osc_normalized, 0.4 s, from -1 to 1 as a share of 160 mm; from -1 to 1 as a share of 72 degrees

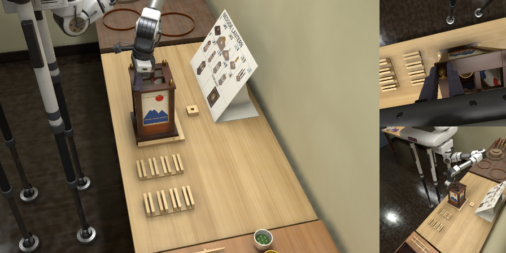R 428 -271 278, -20 -1 -98, -1 100 -1, 17. Base. Camera 294 -1493 1275, 18 69 -70, 97 -24 2

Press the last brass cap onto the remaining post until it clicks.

[-0.001, -0.001, -0.050, 0.000, 0.000, 0.000, 0.82, 0.000, 0.000, 0.000]
